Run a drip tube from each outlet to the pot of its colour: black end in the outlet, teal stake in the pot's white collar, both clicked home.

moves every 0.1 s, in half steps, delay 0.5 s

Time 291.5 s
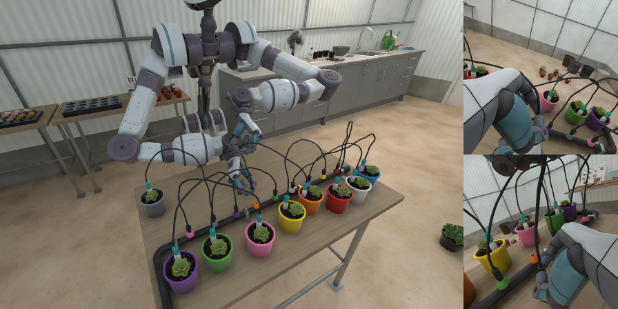C532 R516646410561563451447485416000t524542633i527571635m509554585e387609440 L503602415455567442421501562000t524454634i528435636m509444579e612568507

Rt503516493i504484490m500502500 Lt500494497i501505497m500500501
R500502502t504524487i505476484 Lt500500498i500497499m500501506
Rt504525486i506475483m500501500 Lt500508499i499488500m500502510
Rt504526485i506474482 L503500504t500511500i498485500m500500507
Rm500500499 L513498516498502500500t500510500i498486500m499500508
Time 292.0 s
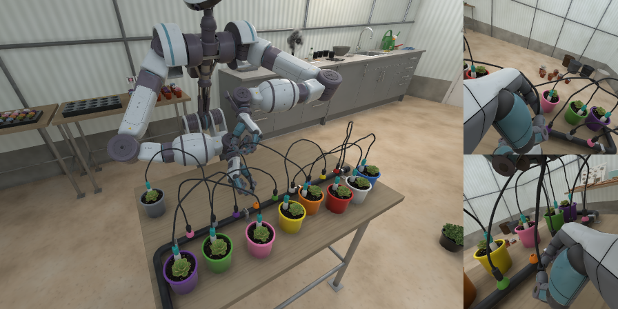C532 R516646410561563451447485416000t524542633i527571636m509554580e387609440 L503602415455567442421501562000t524454634i528435636m509444579e612568507

L527496530498504502500t500505500i499494500e529488542
L541492540500506502500t500501500i500499500e543478560
L551484540500506500500e546470571
L563476534500506500500e550460581
R500498500 L571468526502508500500e551448589
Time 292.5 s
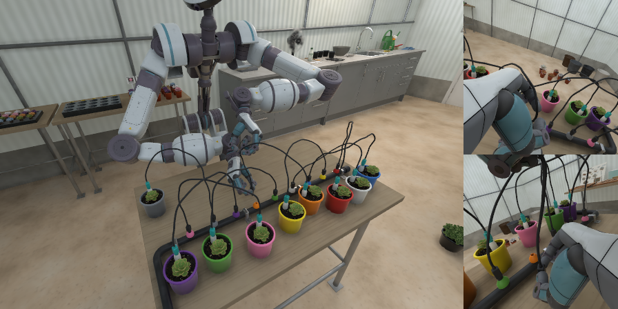C532 R516646410561563451447486416000t523542633i527570636m509555580e387609440 L504602416455567442421501562008t524462633i526422635m509445588e612568508

R500496498 L577466526504508499500e550444595
R501488494502502500500 L582466529502508498500e546442604
R503484491504504501500 L588484542502504498500e540452619
R504478487506504501500 L592502553e534464632
R505472481510508500500 L587518558502500500500e524476630
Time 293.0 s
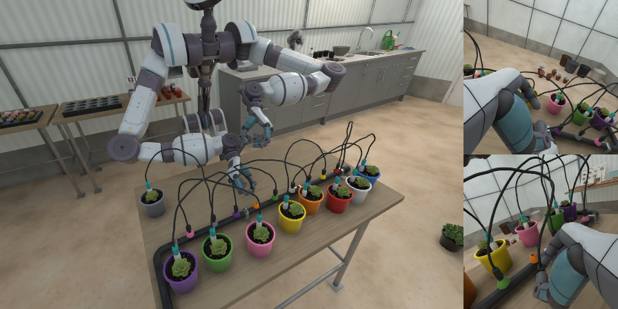C532 R516646410561562451447486416000t523542633i527570636m509556579e387609440 L516599424452567443424501565012t524465633i526418635m508446592e622562522

R506472473512510502500 L570530557504500497500e515486613
R508472466514512502500 L543540550502494498500e504502574
R507476460516514501500 L519554541502488498500
R506486463516514501500 L500568538502482500500
R508490462514514502500 L494570537502478500500
